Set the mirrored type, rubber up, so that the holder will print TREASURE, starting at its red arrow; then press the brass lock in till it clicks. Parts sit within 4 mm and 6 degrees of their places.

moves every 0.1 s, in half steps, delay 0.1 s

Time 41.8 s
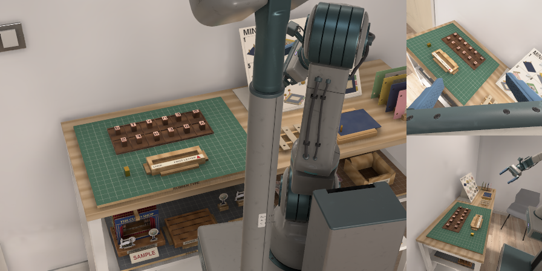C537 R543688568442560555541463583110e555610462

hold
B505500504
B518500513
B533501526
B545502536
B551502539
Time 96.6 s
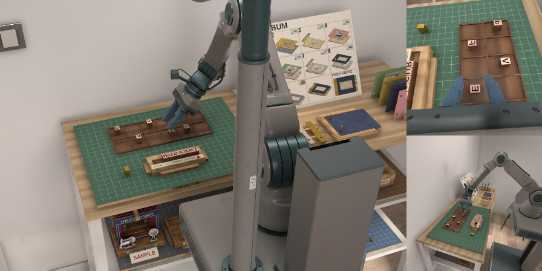C537 R471765616440576478466500594038e527653576

R503526500
R503528500
R501520502
R500512500
R500506500
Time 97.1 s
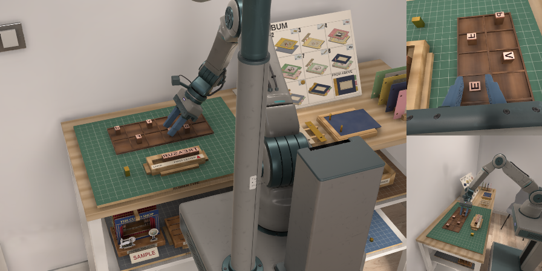C537 R471771616440576478466500594038e527657579

hold
hold
R501500502500500500462
hold
R500500500
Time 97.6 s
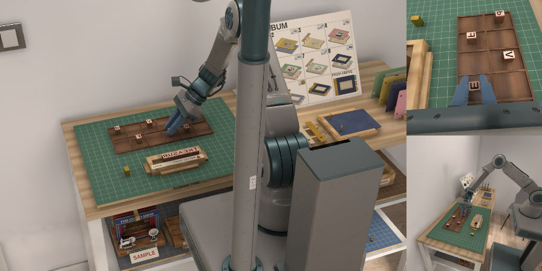C537 R471771616439576478466500594019e527657579

hold
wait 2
R500480500
R500462497
R498454488
R496460473
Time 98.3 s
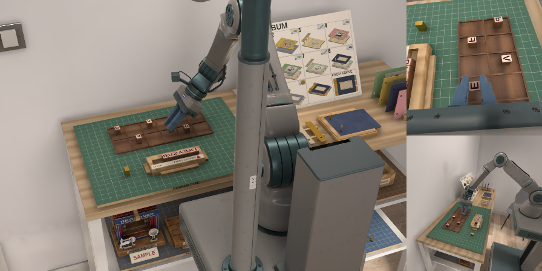C537 R471766615439577478466500594019e528654577

R490464449
R487470426
R485480414
R486488412
R486496412
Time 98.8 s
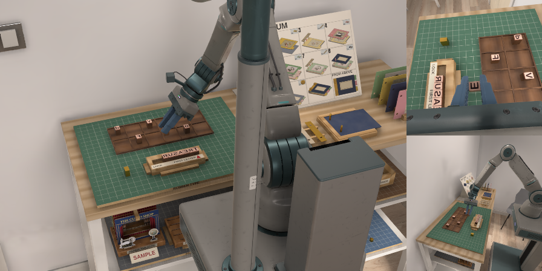C537 R468758598439577478466500594019e528642568

R485504414
R488510428
R492514445
R495514465
R496514483
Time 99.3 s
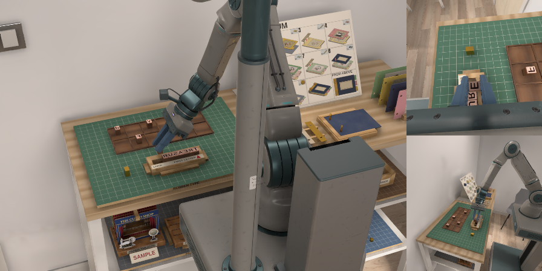C537 R465760579439576478466500594019e529637563

R498510494
hold
hold
hold
R500510500
R500520500
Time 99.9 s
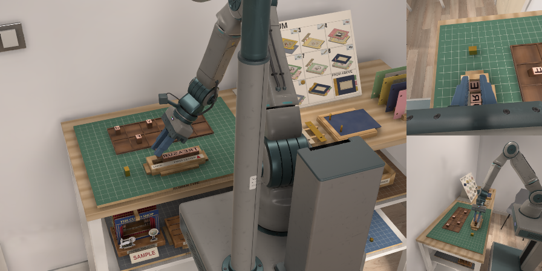C537 R464762577439576478466500594019e529638565

R500522500
R501518502
R503516500
R503514500
R503510500
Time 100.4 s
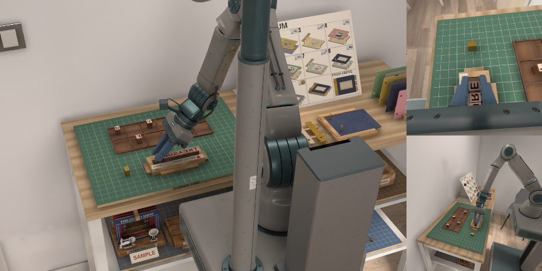C537 R464767578439576478466500594019e529642568

R503508500
hold
hold
R500502500500500500519
hold
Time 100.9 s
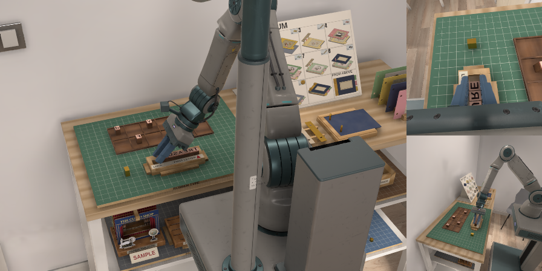C537 R465769578439576478466500594019e529644570

hold
hold
R500496500
R500480500
R499464498
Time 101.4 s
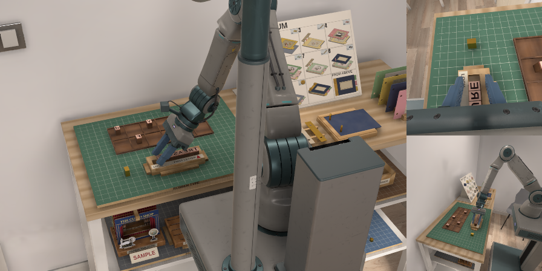C537 R465768578439576478466500594038e529644570

R491460495
R475464492
R452476485500502497500
R433486474
R423500472
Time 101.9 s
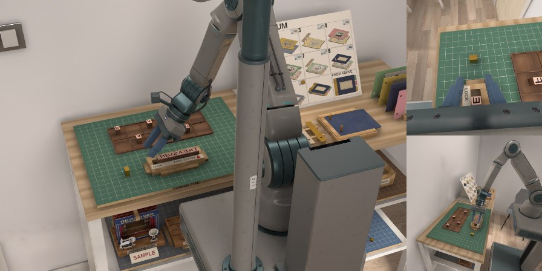C537 R457760575440577478466500594038e526637563

R428512474502500499500
R443522479
R458526483502500499500
R477524493
R490518498
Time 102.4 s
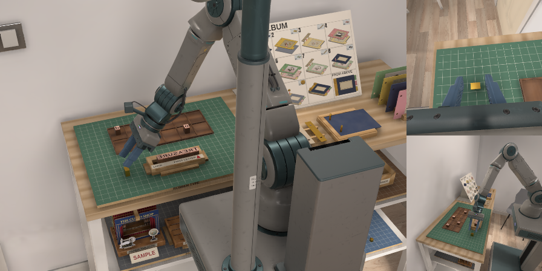C537 R441764569441578479466500594038e516641563

R499510498
hold
hold
hold
R500512500
R500526500
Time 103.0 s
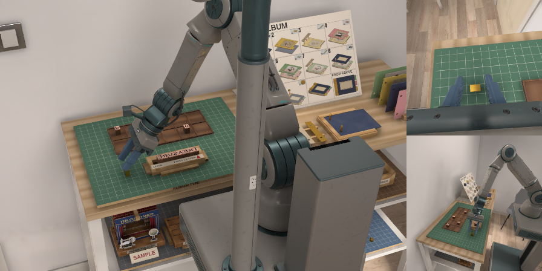C537 R441766569441578479466500594038e515644565

R501528502499502498500
R501522502
R500512500500500500500
R500506500
hold
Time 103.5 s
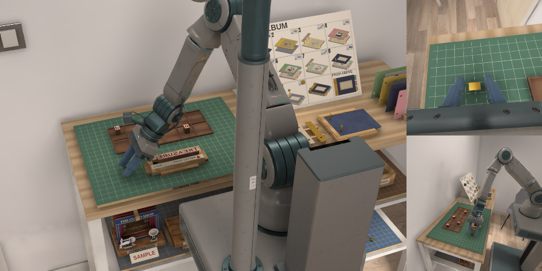C537 R441772569441578479467500594038e515649569

hold
R500500500500500500462
hold
hold
hold
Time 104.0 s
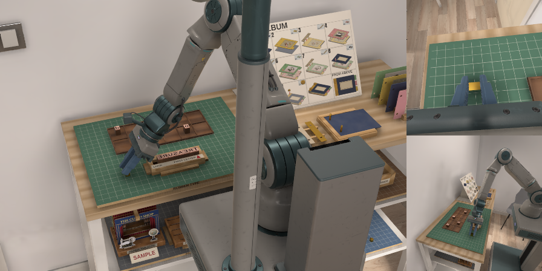C537 R441772569441578479467500594019e515649569

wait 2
R500480500
R503460500
R510450502
R525450508
R553458519
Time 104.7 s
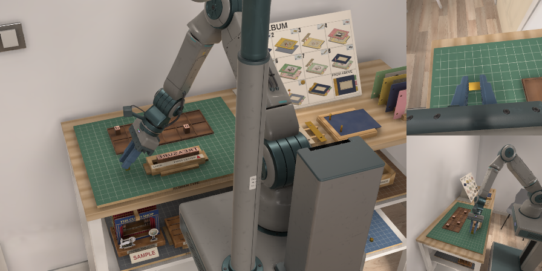C537 R442765569441578479467500594019e516643564

R577468528500498500500
R577488528
R562508522
R536518512
R518518506
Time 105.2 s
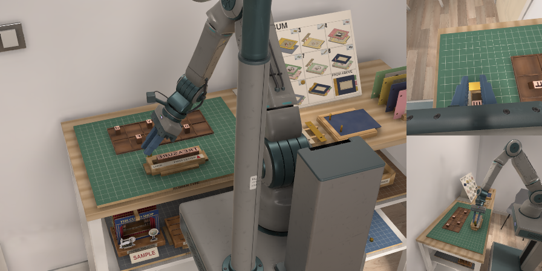C537 R459760575441578479466500594019e525636561

R507512502
hold
hold
hold
R501510502
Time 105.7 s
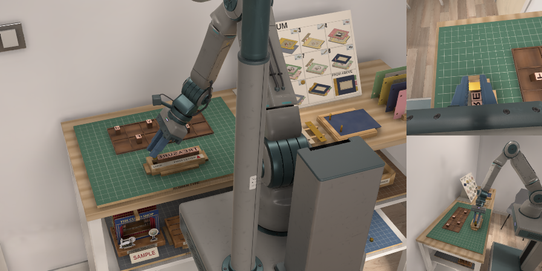C537 R461762576441578479466500594019e526638563

R501520502
R500520503
R500516500
R500514500
R500512500
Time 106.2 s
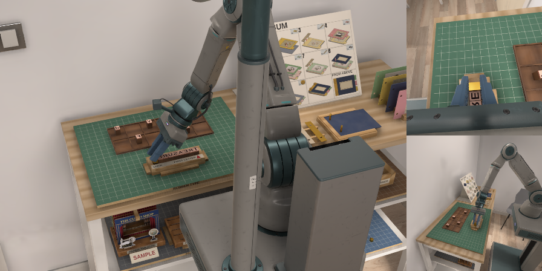C537 R461767576441578479466500594019e526641566

R500510500
R500510500
hold
R502504499
hold
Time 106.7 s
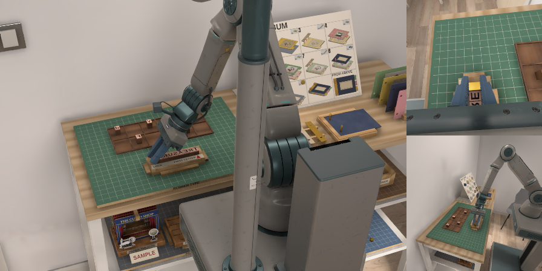C537 R461769576441578479466500594019e526643568

hold
R500510500
R500514500
R500518500
R500522500
hold
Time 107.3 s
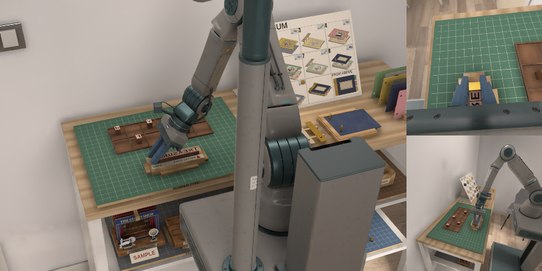C537 R461769576441578479466500594019e527644569

hold
R500510500
R500502500
R500498500
R500494500
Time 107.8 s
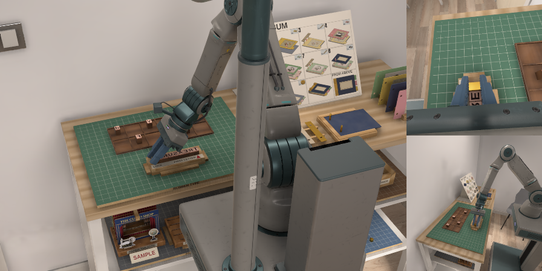C537 R461769576441578479466500594019e527643569

hold
hold
hold
R503502500
R503504500
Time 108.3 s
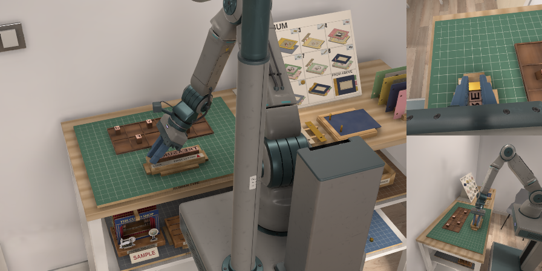C537 R461768576441578479466500594019e526643568

hold
R500502500500500500519
hold
hold
hold
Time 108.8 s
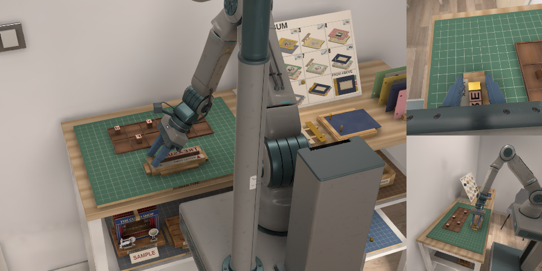C537 R461769576441578479466500594038e527643569

hold
hold
R500480500
R503462500
R511456501
R522456508
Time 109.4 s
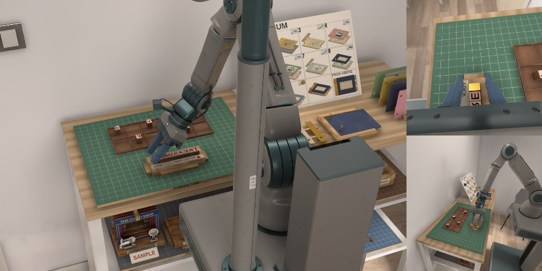C537 R461765576441578479466500594038e526640566

R539454517
R556450522
R566448524
R564450523
R555458520
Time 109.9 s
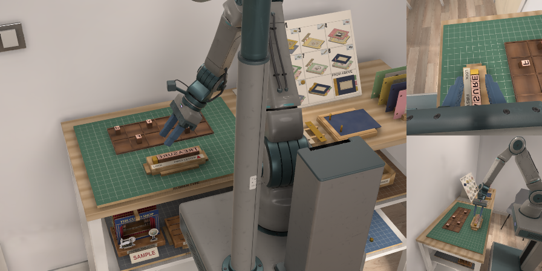C537 R473752581441578479466500594038e532630556

R542468515
R526476510
R514482504
R504490502
hold
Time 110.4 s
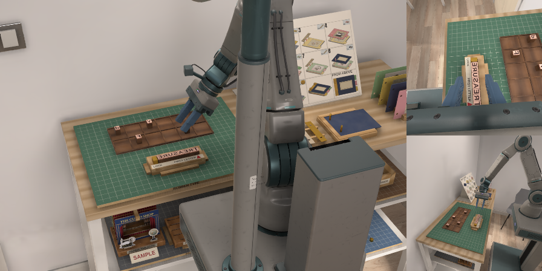C537 R483743584441578479466500594038e537625550

hold
R500500500
hold
hold
hold
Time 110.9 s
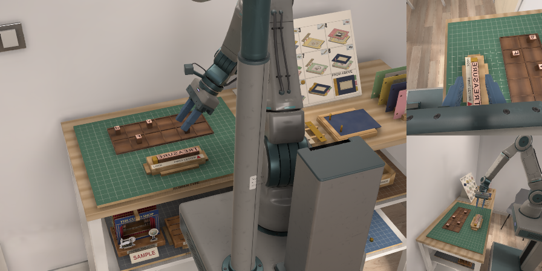C537 R483743584441578479466500594038e537625550

hold
hold
hold
hold
hold
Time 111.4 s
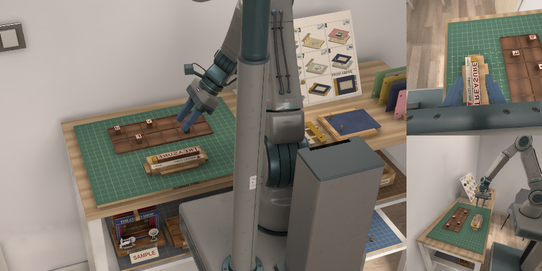C537 R483743584441578479466500594038e537625550

done
